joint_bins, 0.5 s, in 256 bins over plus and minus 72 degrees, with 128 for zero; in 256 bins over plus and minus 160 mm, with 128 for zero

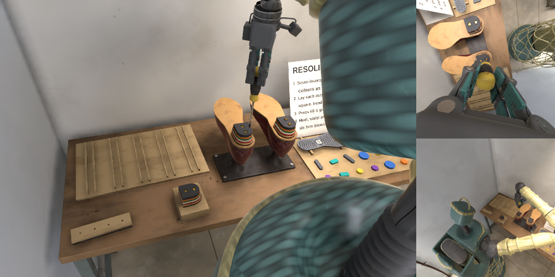R joints 128 55 76 118 -63 -95 13, 590 -219 410, 0 0 -100, -76 65 0, 30. Torso joints 639. Base. Camera 2 204 822, 66 -32 -67, -41 -91 3

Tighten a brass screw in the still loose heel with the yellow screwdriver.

122 141 137 129 124 118 31 0 128 128 128 128
